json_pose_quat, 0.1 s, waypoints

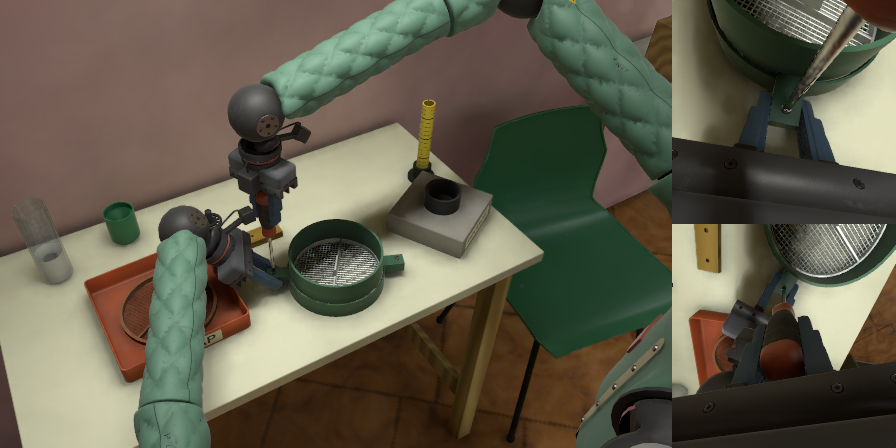R 775 71 194, 0 1 -100, -100 0 0, 28. L 776 70 27, -50 -50 -71, -70 71 0, 26. Camera 190 665 940, 43 -59 -68, -81 -59 -1
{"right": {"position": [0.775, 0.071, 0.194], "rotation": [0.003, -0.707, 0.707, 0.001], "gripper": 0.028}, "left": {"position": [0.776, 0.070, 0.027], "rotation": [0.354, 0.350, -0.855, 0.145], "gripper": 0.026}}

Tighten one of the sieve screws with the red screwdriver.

{"right": {"position": [0.775, 0.070, 0.191], "rotation": [0.002, -0.735, 0.678, 0.000], "gripper": 0.000}, "left": {"position": [0.775, 0.070, 0.027], "rotation": [0.350, 0.369, -0.848, 0.150], "gripper": 0.000}}
